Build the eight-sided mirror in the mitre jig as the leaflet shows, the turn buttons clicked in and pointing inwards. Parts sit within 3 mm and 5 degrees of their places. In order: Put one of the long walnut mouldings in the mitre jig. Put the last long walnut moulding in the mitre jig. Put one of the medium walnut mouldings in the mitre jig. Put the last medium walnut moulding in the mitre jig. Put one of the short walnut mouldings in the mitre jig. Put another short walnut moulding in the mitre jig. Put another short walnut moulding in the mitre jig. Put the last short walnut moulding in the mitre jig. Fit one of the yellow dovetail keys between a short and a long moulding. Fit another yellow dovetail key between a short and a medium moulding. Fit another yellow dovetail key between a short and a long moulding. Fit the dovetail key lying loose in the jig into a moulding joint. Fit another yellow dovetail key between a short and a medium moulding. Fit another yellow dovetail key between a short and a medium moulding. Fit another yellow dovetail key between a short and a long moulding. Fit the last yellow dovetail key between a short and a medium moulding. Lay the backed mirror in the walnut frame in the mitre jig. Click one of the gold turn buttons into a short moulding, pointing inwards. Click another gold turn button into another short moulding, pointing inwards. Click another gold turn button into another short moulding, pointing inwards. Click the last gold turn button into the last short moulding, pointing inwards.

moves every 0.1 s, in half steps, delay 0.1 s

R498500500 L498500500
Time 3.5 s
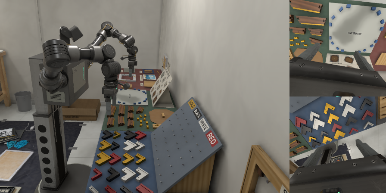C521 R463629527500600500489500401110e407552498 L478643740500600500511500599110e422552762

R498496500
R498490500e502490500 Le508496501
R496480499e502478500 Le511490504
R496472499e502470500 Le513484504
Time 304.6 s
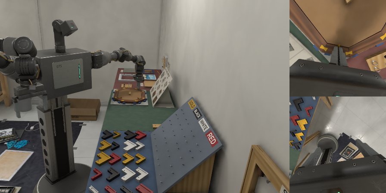C521 R379619489500600500433500426110e317543497 L493696801500600500426500568002e453603757

hold
L497500495
L497504495
L497506495
L496504497
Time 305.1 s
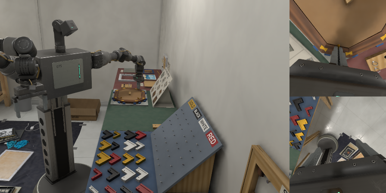C521 R379619489500600500433500426110e317543497 L493697801500600500426500567002e454604756

L496504497
L496506497
L498506498
L497504495
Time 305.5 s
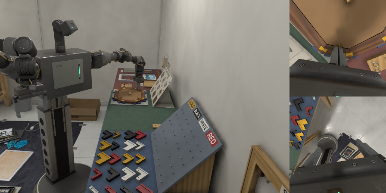C521 R379619489500600500433500426110e317543497 L493698801500600500426500568002e454605756

L497504495
L497504495
hold
hold
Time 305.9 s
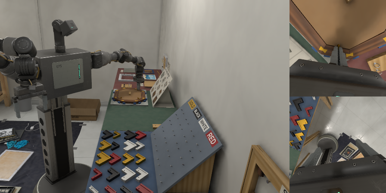C521 R378619489500600500433500426110e317543497 L493699801500600500426500567002e454605756

hold
L496514497
L496526497
L496534497
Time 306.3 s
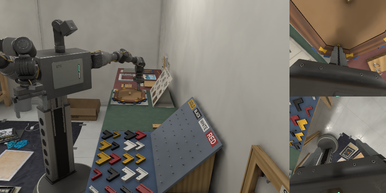C521 R378620488500600500433500426110e317543497 L493699801500600500426500567003e455606755

L496542497
L496544497
hold
hold
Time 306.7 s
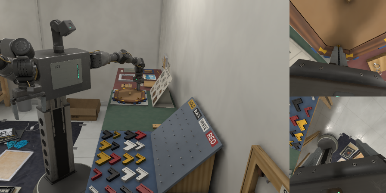C521 R377620488500600501433501425110e317543497 L493700801501600502426499567003e457608755

hold
L498520500
L498504500
L498500500
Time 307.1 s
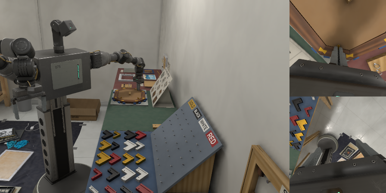C521 R378620489500600500433500425110e317543497 L493700801500600501426499567003e456607755

hold
L496500497
hold
L496500497500500500519
